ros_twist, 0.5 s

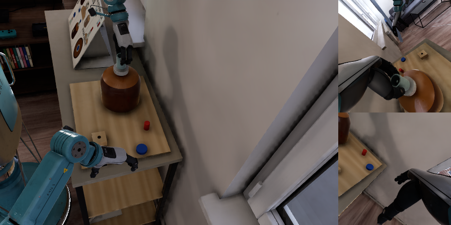R 402 -296 169, 0 0 -100, 100 0 0, 96, tips 15 -12 123, 21 106 124, 4 106 125. L 531 117 245, 0 3 -100, -18 98 3, 34, tips 16 -19 124, 25 -68 125, 6 -68 125. Camera 311 -713 955, 32 57 -76, 93 -34 14

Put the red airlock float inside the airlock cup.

right_twist: {linear: {x: 0.000, y: 0.000, z: 0.000}, angular: {x: 0.00, y: 0.00, z: 0.00}}
right_gripper: {position: 0.096}
right_thumb: {thumb_x: 0.000, thumb_y: 0.000, thumb_z: 0.000}
right_index: {index_x: 0.000, index_y: 0.000, index_z: 0.000}
right_middle: {middle_x: 0.000, middle_y: 0.000, middle_z: 0.000}
left_twist: {linear: {x: 0.017, y: -0.031, z: 0.089}, angular: {x: 0.00, y: 0.00, z: 0.10}}
left_gripper: {position: 0.069}
left_thumb: {thumb_x: -0.002, thumb_y: 0.028, thumb_z: 0.000}
left_index: {index_x: -0.002, index_y: -0.038, index_z: 0.000}
left_middle: {middle_x: 0.000, middle_y: -0.042, middle_z: 0.000}
